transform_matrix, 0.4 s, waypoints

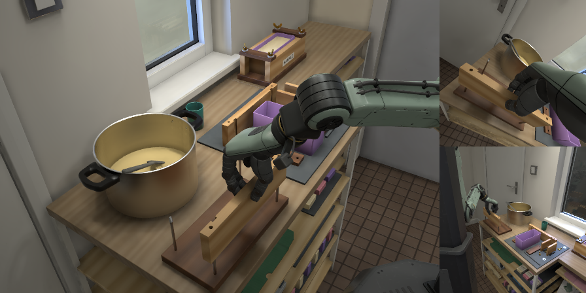R 586 -64 153, 1 1 -100, 64 -77 0, 14, tips 20 40 148, 31 73 150, 9 73 149, -14 52 67. Base. Camera 757 498 703, -17 -78 -60, -97 24 -4
matrix: 0.771 0.637 0.005 0.586 0.637 -0.771 0.008 -0.064 0.009 -0.003 -1.000 0.153; gripper: 0.014; thumb: 0.020 0.040 0.148; index: 0.031 0.073 0.150; middle: 0.009 0.073 0.149; ring: -0.014 0.052 0.067
base: 0.000 0.000 0.000

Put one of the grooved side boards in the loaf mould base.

matrix: 0.771 0.637 0.008 0.586 0.637 -0.771 0.008 -0.064 0.011 -0.001 -1.000 0.105; gripper: 0.000; thumb: 0.024 0.067 0.138; index: 0.029 0.058 0.145; middle: 0.007 0.060 0.142; ring: -0.014 0.051 0.068
